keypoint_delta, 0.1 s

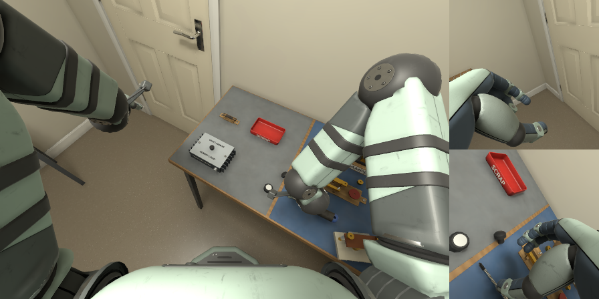R 221 625 241, 0 100 0, 33 -1 95, 49, tips 12 9 104, 20 70 105, 5 70 105, -8 34 55. L -262 416 417, 19 83 53, 81 18 -56, 18, tips 13 -18 105, 13 -61 106, 6 -37 62, -9 -34 55. Base. Head 0 58. Camera 746, 0 85 53, 100 0 0

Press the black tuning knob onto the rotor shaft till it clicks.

R488505510512499492490500507t500499500i500500500m500499500r500500500 L500500500504501497497499502t500500500i500499500m500500500r500500500 E499499
